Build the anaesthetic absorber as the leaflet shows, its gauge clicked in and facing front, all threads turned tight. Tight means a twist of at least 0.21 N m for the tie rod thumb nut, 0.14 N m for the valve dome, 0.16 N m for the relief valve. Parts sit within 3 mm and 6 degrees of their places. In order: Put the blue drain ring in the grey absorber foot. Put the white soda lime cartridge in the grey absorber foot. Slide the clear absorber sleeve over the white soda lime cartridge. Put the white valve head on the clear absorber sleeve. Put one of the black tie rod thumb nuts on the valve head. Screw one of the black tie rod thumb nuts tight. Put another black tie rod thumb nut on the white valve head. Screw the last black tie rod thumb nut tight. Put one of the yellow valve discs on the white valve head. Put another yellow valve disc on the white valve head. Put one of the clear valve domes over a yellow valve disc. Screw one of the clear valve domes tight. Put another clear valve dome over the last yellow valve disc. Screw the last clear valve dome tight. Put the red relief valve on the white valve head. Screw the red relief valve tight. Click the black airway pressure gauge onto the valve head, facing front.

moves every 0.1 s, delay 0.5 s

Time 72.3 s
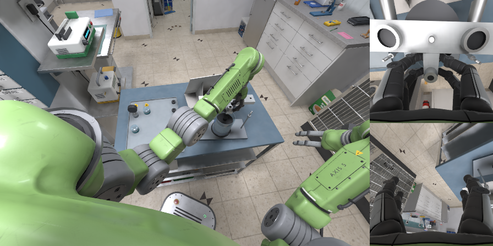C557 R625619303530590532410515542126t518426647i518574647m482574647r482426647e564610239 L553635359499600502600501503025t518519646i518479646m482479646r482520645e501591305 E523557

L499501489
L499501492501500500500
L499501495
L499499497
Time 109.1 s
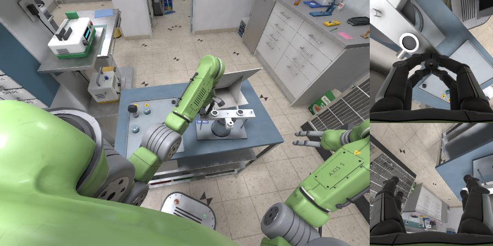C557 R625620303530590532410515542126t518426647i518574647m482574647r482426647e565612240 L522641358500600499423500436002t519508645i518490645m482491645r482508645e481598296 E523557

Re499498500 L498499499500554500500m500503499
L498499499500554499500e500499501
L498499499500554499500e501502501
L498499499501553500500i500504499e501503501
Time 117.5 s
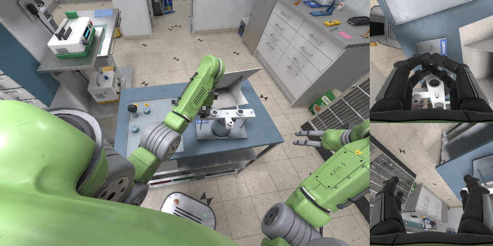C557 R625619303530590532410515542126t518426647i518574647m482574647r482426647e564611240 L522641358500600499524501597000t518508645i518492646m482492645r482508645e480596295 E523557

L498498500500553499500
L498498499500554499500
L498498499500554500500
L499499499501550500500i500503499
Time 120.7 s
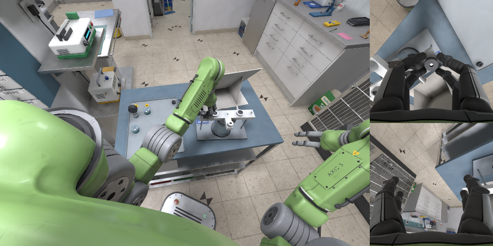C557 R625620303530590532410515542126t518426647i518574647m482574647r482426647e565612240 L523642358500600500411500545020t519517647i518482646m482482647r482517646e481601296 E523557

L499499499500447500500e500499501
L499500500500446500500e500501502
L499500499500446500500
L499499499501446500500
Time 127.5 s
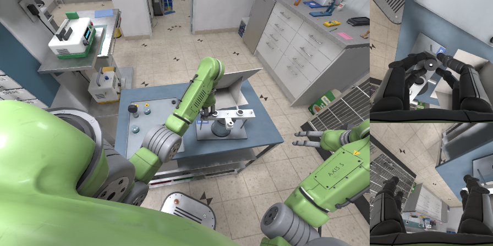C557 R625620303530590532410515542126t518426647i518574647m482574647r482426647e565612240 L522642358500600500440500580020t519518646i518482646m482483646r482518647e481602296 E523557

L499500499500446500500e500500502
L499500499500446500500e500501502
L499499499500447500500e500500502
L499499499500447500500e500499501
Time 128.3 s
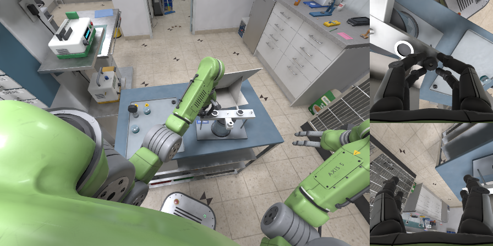C557 R625620303530590532410515542126t518426647i518574647m482574647r482426647e565612240 L522642358500600500419500441020t519518646i518482646m482483646r482518647e481602297 E523557

L500499499500450500500t500498500i500503500m500502500r500497500
L499499499500465500500t500496500i500505500m500504500r500495500
L499499499500483500500t500496500m500504500r500495500
L499500499500494500500t500496500i500505500m500504500r500495500
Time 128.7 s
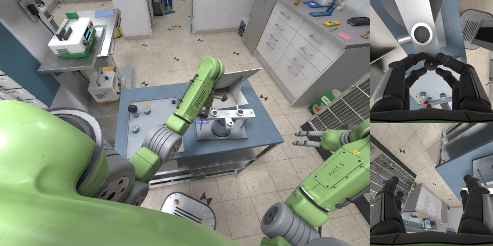C557 R625620303530590532410515542126t518426647i518574647m482574647r482426647e565612240 L522642358500600499484499401020t519518646i518482646m482483646r482518647e481602297 E523557

Lt499500500i500501500m500501500r500499500
Lt500497499i500506498m500506498r500494498
L499499499t500497499r500494497
L499499499500504500500
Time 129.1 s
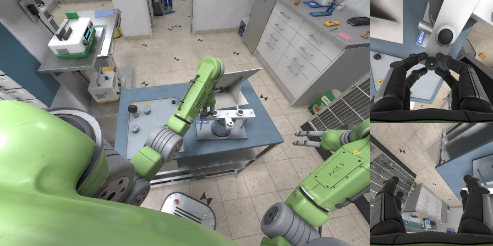C557 R625620303530590532410515542126t518426647i518574647m482574647r482426647e565612240 L522642358500600500542500409014t519515646i518485647m482485646r482515647e482606298 E523557

L499499499500523500500i500505498r500495498
L499499499500544499500
L499499499500555499500t500498499i500506498
L499499499500556500500i500504499m500501500r500496499
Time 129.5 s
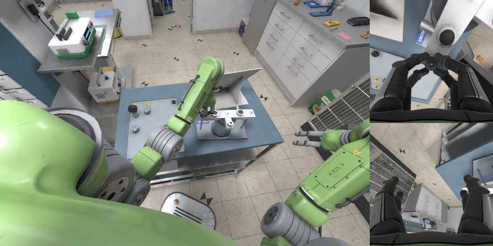C557 R625620303530590532410515542126t518426647i518574647m482574647r482426647e565612240 L522642358500600500545500411008t518512646i518489646m482489646r482511646e482607298 E523557

L499499499500556500500
L499499499500557499500t500499500
L499499499500557499500
L499499499501556500500m500502500
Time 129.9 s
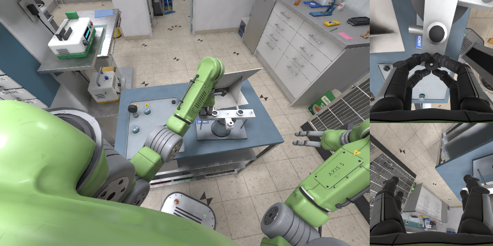C557 R625620303530590532410515542126t518426647i518574647m482574647r482426647e565612240 L522642358500600499504499400004t519510645i518490645m482492645r482509645e482605298 E523557

L499499499501556500500t500499500
L499499499500557500500
L499499499500556500500t500498500i500505499m500502499e500495500
Re499497499 L499499499500556500500e500500501
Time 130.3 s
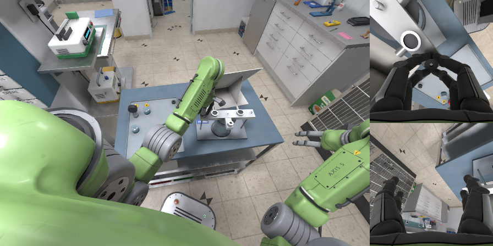C557 R625620303530590532410515542126t518426647i518574647m482574647r482426647e565612240 L522642358500600499430500429003t519510645i518491646m482492645r482508645e481601297 E523557

L498499499500556500500i500505498
L498499499500557500500m500502499e500499501
L498500499500557500500i500503499m500501500r500498500e501502501
L499499499500557500500t499500500i500502499r500499500e501501501
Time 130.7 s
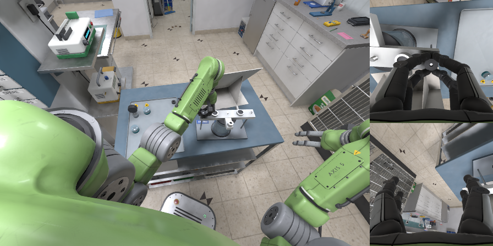C557 R625620303530590532410515542126t518426647i518574647m482574647r482426647e565612240 L523642358500600500400500503003t519509645i518491646m482492645r482508645e480598296 E523557

L499499499500557500500m500500501e500500501
L498500499500557500500i500501499e500500501
L498500499500556500500r500499500e500501501
L499500499500556500500i500501500r500500499e500500501
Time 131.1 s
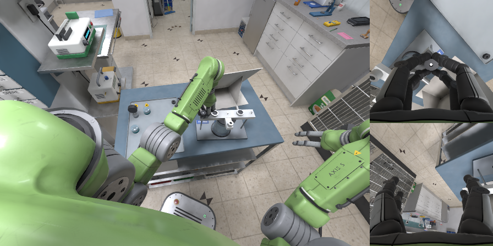C557 R625620303530590532410515542126t518426647i518574647m482574647r482426647e564611240 L522641358500600500433500575001t519508646i518491646m482492645r482508645e480597295 E523557

L498499499500557499500t500501500m500499500r500499500e500500500
L498499499500557499500e500500500
L498500499500557500500r500499500e500500500
L499499500501557500500r500497500e501500501
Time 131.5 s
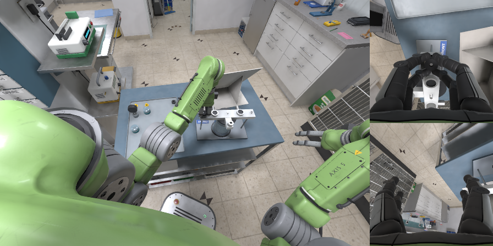C557 R625619303530590532410515542126t518426647i518574647m482574647r482426647e565611240 L522641358500600500509500600002t518509646i518491646m482493646r482509646e480597296 E523557

L499499500501557500500m500497501e501500501
L499499500500554500500r500497499e500500501
L498499500500537500500
L498499501500518499500
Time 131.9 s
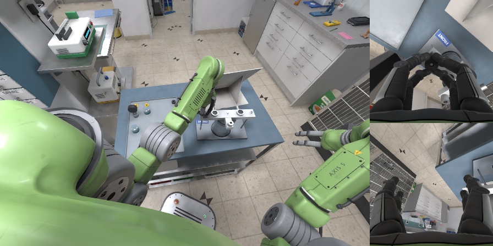C557 R625619303530590532410515542126t518426647i518574647m482574647r482426647e565611240 L522641358500600499579500562003t519509645i518490646m482494645r482510647e480597296 E523557

L499500500500507499500i500503499r500500499e500502501
L499499499500503500500
L499499499
Lt500499500i500503499m500501500r500497499
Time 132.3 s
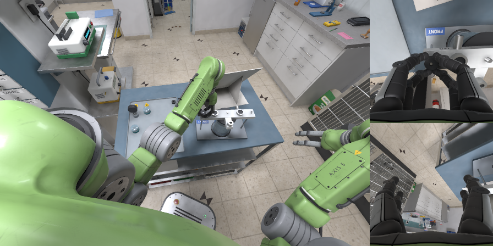C557 R625619303530590532410515542126t518426647i518574647m482574647r482426647e565611240 L522641358500600500599500489006t519510646i518488647m482493645r482509647e480597296 E523557

Lt500497500i500505498m500503499r500496499
hold
Lt500498499i500504498m500502499
L499500499t499503500i500498499m500497500r500502499
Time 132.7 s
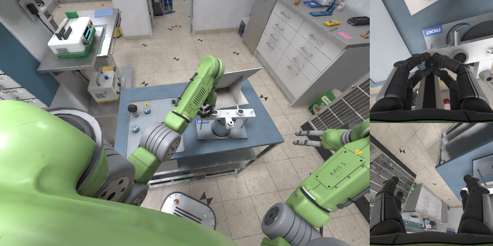C557 R625619303530590532410515542126t518426647i518574647m482574647r482426647e565611240 L522641358500600500598500479004t519510646i518490647m482492646r482510646e480597296 E523557

L500501499501501500500t499512500i500489500m500488501r500511500
Lt500517501i500483501m500482501r500517501
L499500499500498500500t500515501i500484501m500482501r500516501
L498499499500478500500t500508500m500489500r500509500
L499499499500459500500i500496500m500496500
L499500499500466499500r500501500
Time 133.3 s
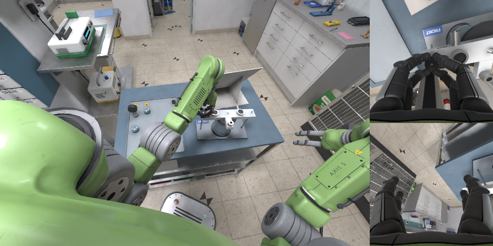C557 R625619303530590532410515542126t518426647i518574647m482574647r482426647e565611240 L523641358500600500598500479004t519510646i518490646m482492645r482510646e480597296 E523557

L499499499500485499500
L499499499500497500500
L500499498500501500500
L500500494500502500500
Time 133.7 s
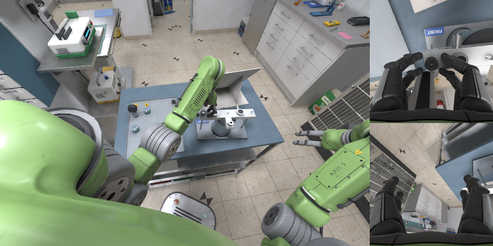C557 R625619303530590532410515542126t518426647i518574647m482574647r482426647e565611240 L523641358500600500600500498037t518527647i518474647m482473646r482526646e481598295 E523557

L501500490500502500500
L501499489
L500499491
L500499494
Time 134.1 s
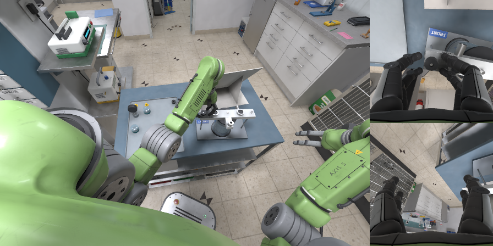C557 R625619303530590532410515542126t518426647i518574647m482574647r482426647e565611240 L523641358500600500598499520038t518527646i518473647m482473646r482526647e481600296 E523557

L500500497
hold
L499500499
hold
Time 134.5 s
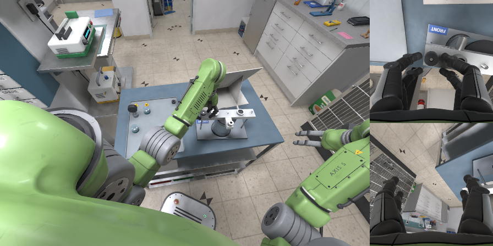C557 R625619303530590532410515542126t518426647i518574647m482574647r482426647e565611240 L523641354500600500598499518038t518527646i518473647m482473646r482526647e480600294 E523557

hold
Lt500495500i500505500m500505500r500495500
L499499499
Lt500495500i500505500m500505500r500495500
Lt500495500i500505500m500505500r500495500
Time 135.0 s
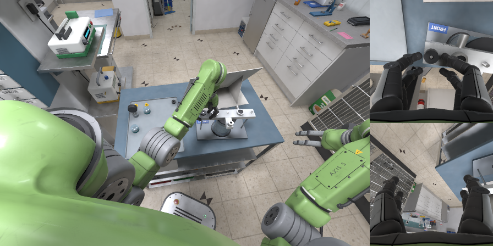C557 R625619303530590532410515542126t518426647i518574647m482574647r482426647e565611240 L523641353500600500598500518038t518527646i518473647m482473646r482526647e480600293 E523557

Lt500495500i500505500m500505500r500495500
Lt500501500i500502500m500505500r500495500
Lt500501500i500500499m500505500r500495500
Lm500505500r500495500
Lm500505500r500495500
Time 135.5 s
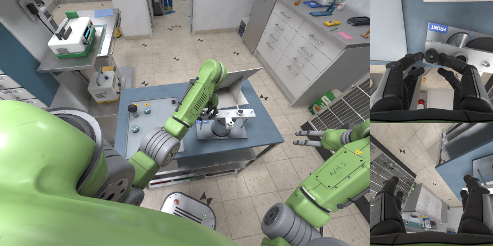C557 R625619303530590532410515542126t518426647i518574647m482574647r482426647e565611240 L523641353500600500598500518028t518522646i518478647m482478646r482522647e480600293 E523557

Lm500505500r500495500
Lm500505500r500495500
Li500499500m500505500r500495500
Lm500505500r500495500
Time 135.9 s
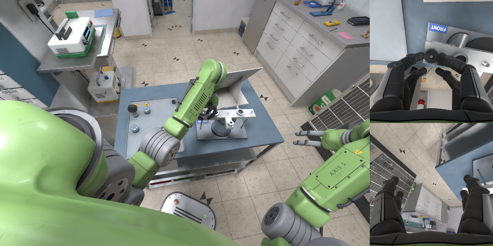C557 R625619303530590532410515542126t518426647i518574647m482574647r482426647e565611240 L523641353500600500598500518027t518521647i518479647m482483647r482516647e480600293 E523557

Lm500505500r500495500
Lt500489497i500514496m500513494r500487494
Lt500470485i500540479m500537473r500463473
Lt500457471i500555456m500550448r500450447
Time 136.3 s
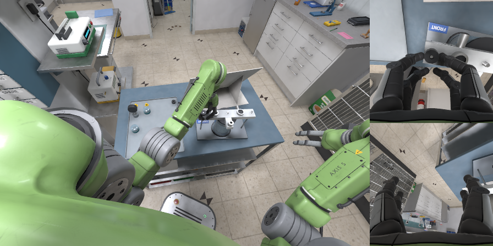C557 R625619303530590532410515542126t518426647i518574647m482574647r482426647e565611240 L523641353500600500598500518027t518522647i518479646m482489647r482511647e480600293 E523557

Lt500454465i500557447m500551440r500448439
Li500557448m500551442r500449441
Lt500456467
Lr500449442
